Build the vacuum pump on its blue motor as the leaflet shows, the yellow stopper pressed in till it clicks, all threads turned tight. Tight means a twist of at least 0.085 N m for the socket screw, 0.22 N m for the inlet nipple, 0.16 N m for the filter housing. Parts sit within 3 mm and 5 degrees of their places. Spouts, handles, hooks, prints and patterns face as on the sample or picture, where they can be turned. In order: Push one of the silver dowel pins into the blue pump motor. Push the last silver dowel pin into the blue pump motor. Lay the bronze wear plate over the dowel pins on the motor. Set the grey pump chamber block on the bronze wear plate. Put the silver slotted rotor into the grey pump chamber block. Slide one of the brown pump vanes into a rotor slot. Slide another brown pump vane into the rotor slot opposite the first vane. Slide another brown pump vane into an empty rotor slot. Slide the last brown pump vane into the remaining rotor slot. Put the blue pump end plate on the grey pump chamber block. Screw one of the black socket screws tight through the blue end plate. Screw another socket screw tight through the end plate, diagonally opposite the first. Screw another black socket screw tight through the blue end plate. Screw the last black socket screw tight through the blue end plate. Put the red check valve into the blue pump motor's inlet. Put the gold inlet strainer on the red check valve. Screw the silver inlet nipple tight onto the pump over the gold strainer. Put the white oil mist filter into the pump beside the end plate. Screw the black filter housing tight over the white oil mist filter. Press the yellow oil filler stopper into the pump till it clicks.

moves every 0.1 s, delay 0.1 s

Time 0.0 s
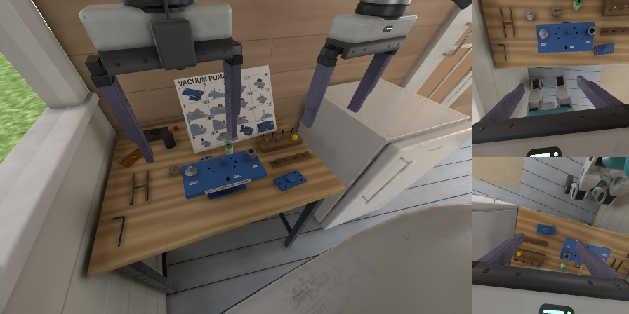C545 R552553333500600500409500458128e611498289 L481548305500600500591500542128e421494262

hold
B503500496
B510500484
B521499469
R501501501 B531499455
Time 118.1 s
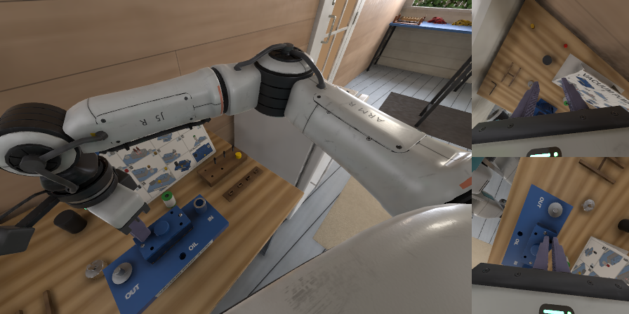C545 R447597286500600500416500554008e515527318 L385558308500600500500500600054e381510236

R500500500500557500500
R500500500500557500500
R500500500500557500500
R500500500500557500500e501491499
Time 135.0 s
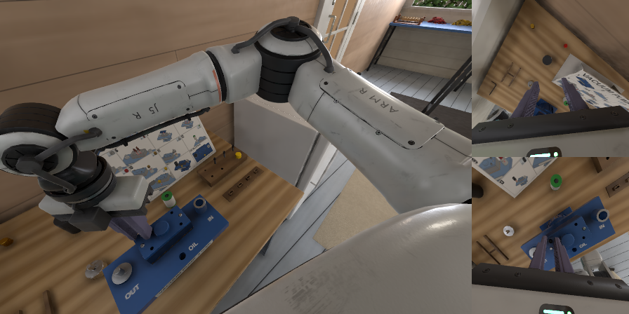C545 R447597286501600500596499527017e515521316 L385558308500600500500500600054e381510236

R500500500500441500500
R501500500500442500500
R500500500500442500500
R500500500500442500500
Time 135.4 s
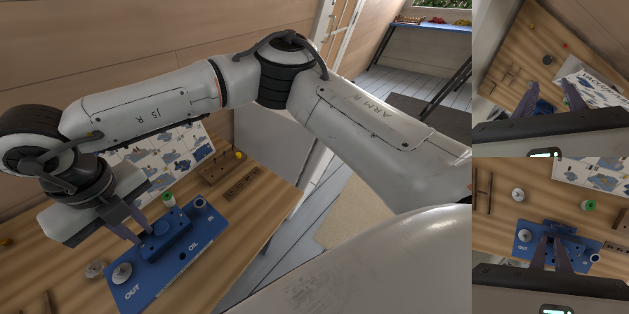C545 R447597286500600500550499587017e515524317 L385558308500600500500500600054e381510236

R500500500500442500500
R500500501500442500500
R500500500500442500500
R500500500500442500500
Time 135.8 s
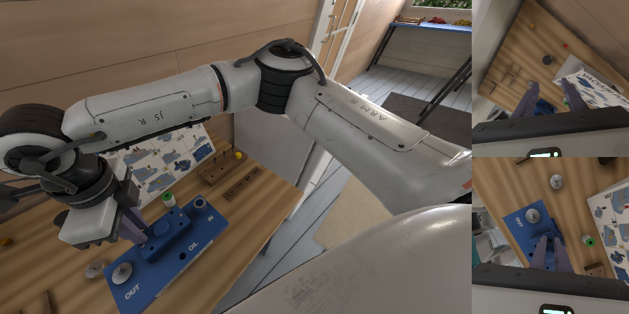C545 R447597286500600501456499590017e515527318 L385558308500600500500500600054e381510236

R500500500500441500500
R500500500500441500500
R500500500500442499500
R500500500500442499500
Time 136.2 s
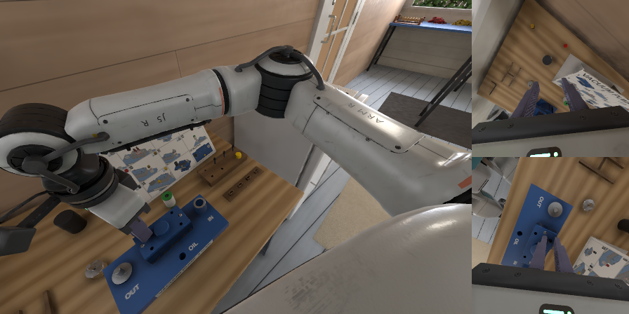C545 R447597286499600500403499524017e515529318 L385558308500600500500500600054e381510236

R500501499500442500500
R500501500500442500500
R500500500500442500500
R500499500500442500500
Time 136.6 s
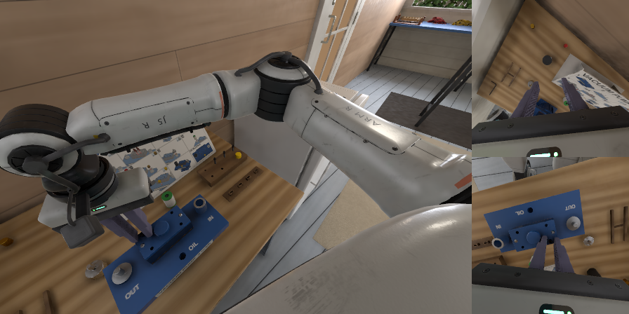C545 R447597286500600500419500441017e515531318 L385558308500600500500500600054e381510236

R500500500500446500500
R500500500500466500500
R500500500500487500500
hold
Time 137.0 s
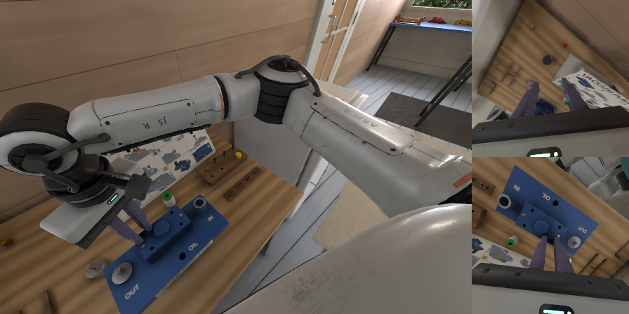C545 R447597286500600500468500405017e515531318 L385558308500600500500500600054e381510236

hold
R500500500500501500483
hold
hold
